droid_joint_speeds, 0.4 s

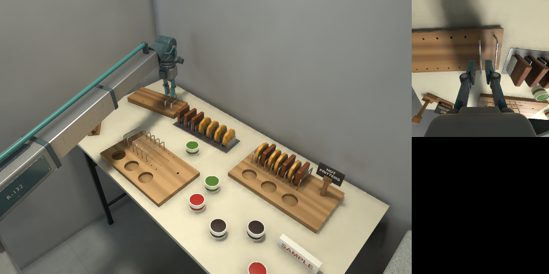R joints -18 95 252 252 0 -95 4, 964 295 879, 0 0 -100, 24 -97 0, 19. Torso joints 531. Base. Camera 224 -673 1636, 54 54 -65, 70 -71 0

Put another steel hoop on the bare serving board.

[0.00, -0.06, -0.003, -0.003, 0.00, 0.06, 0.00, 0.80, 0.000, 0.000, 0.000, 0.000]
